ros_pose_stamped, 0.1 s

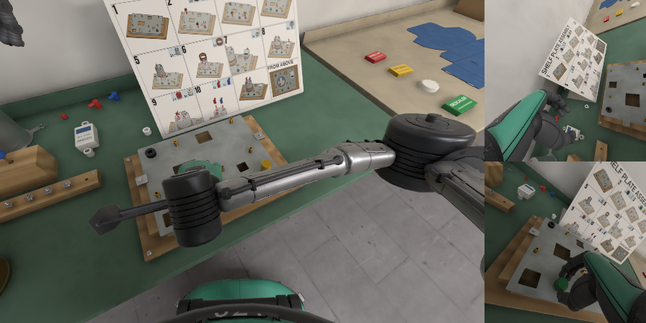R 325 80 75, 0 0 -100, 98 20 0, 22, tips 12 27 124, 24 64 125, 6 65 125, -10 41 57, -22 41 51. L 437 325 338, -2 2 -100, -94 34 2, 35, tips 15 -22 125, 24 -72 126, 7 -72 126, -10 -41 66, -21 -39 60. Base. Head -2 47. Camera 138 -2 471, 57 -3 -82, -4 -100 1
right_pose: {position: {x: 0.3248, y: 0.0804, z: 0.0752}, orientation: {x: -0.633, y: -0.774, z: -0.002, w: 0.000}}
right_gripper: {position: 0.0223}
right_thumb: {thumb_x: 0.0122, thumb_y: 0.0271, thumb_z: 0.1240}
right_index: {index_x: 0.0242, index_y: 0.0643, index_z: 0.1251}
right_middle: {middle_x: 0.0059, middle_y: 0.0647, middle_z: 0.1251}
right_ring: {ring_x: -0.0095, ring_y: 0.0413, ring_z: 0.0570}
right_little: {little_x: -0.0219, little_y: 0.0408, little_z: 0.0514}
left_pose: {position: {x: 0.4365, y: 0.3247, z: 0.3376}, orientation: {x: 0.573, y: -0.819, z: -0.013, w: 0.003}}
left_gripper: {position: 0.0351}
left_thumb: {thumb_x: 0.0153, thumb_y: -0.0220, thumb_z: 0.1246}
left_index: {index_x: 0.0241, index_y: -0.0725, index_z: 0.1256}
left_middle: {middle_x: 0.0066, middle_y: -0.0717, middle_z: 0.1256}
left_ring: {ring_x: -0.0096, ring_y: -0.0405, ring_z: 0.0656}
left_little: {little_x: -0.0214, little_y: -0.0390, little_z: 0.0597}
base: {forward: 0.0000, left: 0.0000, turn_left: 0.000}
head: {pan: -0.036, tilt: 0.818}

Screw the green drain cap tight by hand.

right_pose: {position: {x: 0.3252, y: 0.0802, z: 0.0748}, orientation: {x: -0.574, y: -0.819, z: 0.003, w: -0.002}}
right_gripper: {position: 0.0247}
right_thumb: {thumb_x: 0.0132, thumb_y: 0.0257, thumb_z: 0.1239}
right_index: {index_x: 0.0242, index_y: 0.0667, index_z: 0.1251}
right_middle: {middle_x: 0.0059, middle_y: 0.0661, middle_z: 0.1251}
right_ring: {ring_x: -0.0093, ring_y: 0.0408, ring_z: 0.0574}
right_little: {little_x: -0.0212, little_y: 0.0409, little_z: 0.0511}
left_pose: {position: {x: 0.4364, y: 0.3244, z: 0.3377}, orientation: {x: 0.573, y: -0.819, z: -0.013, w: 0.003}}
left_gripper: {position: 0.0349}
left_thumb: {thumb_x: 0.0152, thumb_y: -0.0221, thumb_z: 0.1246}
left_index: {index_x: 0.0241, index_y: -0.0723, index_z: 0.1256}
left_middle: {middle_x: 0.0066, middle_y: -0.0716, middle_z: 0.1256}
left_little: {little_x: -0.0215, little_y: -0.0388, little_z: 0.0598}
base: {forward: 0.0000, left: -0.0002, turn_left: 0.000}
